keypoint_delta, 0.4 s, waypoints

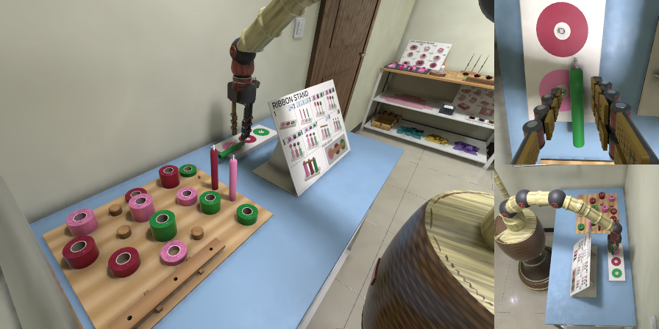R -7 391 808, 0 100 0, 81 0 -58, 38. Base. Camera 1262, 3 55 83, 100 -5 0

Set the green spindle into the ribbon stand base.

R500547500 B500500500
